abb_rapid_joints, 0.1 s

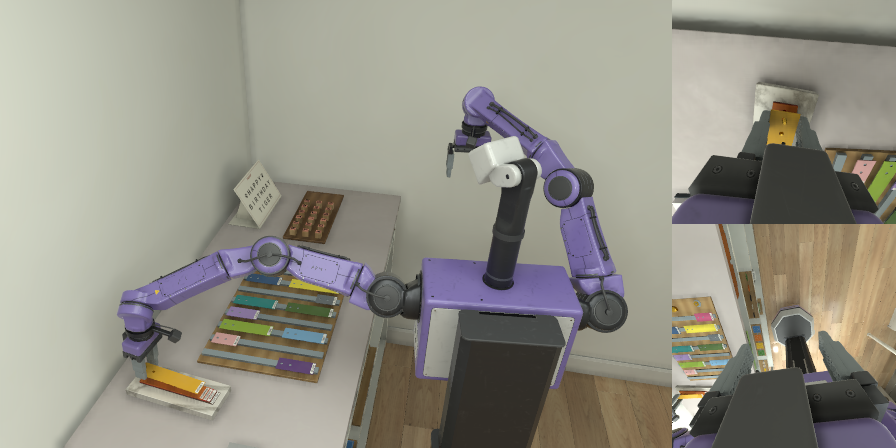R joints 146 -11 47 44 30 -132 89, 489 29 1269, 0 0 -100, 0 -100 0, 94. L joints 150 70 -103 50 72 -81 -16, -10 846 915, 2 7 -100, 97 -23 0, 39. Torso joints 729. Base. Camera -972 280 1998, 84 7 -54, 9 -100 1
T_ROB_R: MoveAbsJ [146.4,-10.9,46.7,43.6,30.5,-131.8,88.8], vmax, fine, tool0;
T_ROB_R: g_MoveTo 94.0;
T_ROB_L: MoveAbsJ [149.6,70.0,-103.5,49.5,71.9,-81.0,-15.7], vmax, fine, tool0;
T_ROB_L: g_MoveTo 39.1;
Set_torso [728.7];
Set_base [0.0,0.0,0.0];

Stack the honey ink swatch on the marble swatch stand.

T_ROB_R: MoveAbsJ [146.3,-11.1,46.7,43.4,30.6,-132.0,88.9], vmax, fine, tool0;
T_ROB_L: MoveAbsJ [149.9,72.5,-103.6,45.3,71.5,-84.3,-12.3], vmax, fine, tool0;
T_ROB_L: g_MoveTo 33.2;
